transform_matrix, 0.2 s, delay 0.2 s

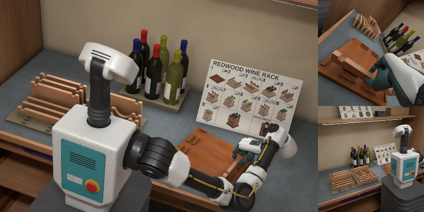R 472 -396 80, 7 25 -97, 23 94 26, 2, tips 15 35 124, 16 59 125, 6 44 67, -10 40 60, -20 38 55. Base. Camera -827 -432 1262, 76 23 -61, 36 -93 10
matrix: -0.970 0.230 0.072 0.472 0.241 0.939 0.247 -0.396 -0.011 0.257 -0.966 0.080; gripper: 0.002; thumb: 0.015 0.035 0.124; index: 0.016 0.059 0.125; middle: 0.006 0.044 0.067; ring: -0.010 0.040 0.060; little: -0.020 0.038 0.055
base: 0.000 0.000 0.000

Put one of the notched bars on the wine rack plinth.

matrix: -0.970 0.230 0.072 0.473 0.241 0.939 0.247 -0.397 -0.011 0.257 -0.966 0.063; gripper: 0.000; thumb: 0.016 0.044 0.121; index: 0.017 0.049 0.122; ring: -0.010 0.040 0.059; little: -0.020 0.038 0.056
